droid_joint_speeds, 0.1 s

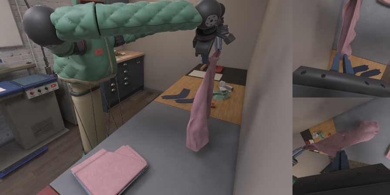R joints 107 39 -99 80 -50 71 -143, 916 -136 556, 0 57 -82, -1 -82 -57, 3. L joints 111 43 -99 89 -79 77 -46, 913 222 557, 26 -17 -95, -97 0 -26, 11. Torso joints 840. Base. Camera 1043 -835 709, -46 76 -45, 85 52 0

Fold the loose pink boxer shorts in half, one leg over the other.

[0.00, 0.00, 0.00, 0.00, 0.00, 0.00, 0.00, 1.00, 0.00, 0.00, 0.00, 0.00, 0.00, 0.00, 0.00, 0.95, 0.000, 0.000, 0.000, 0.00]
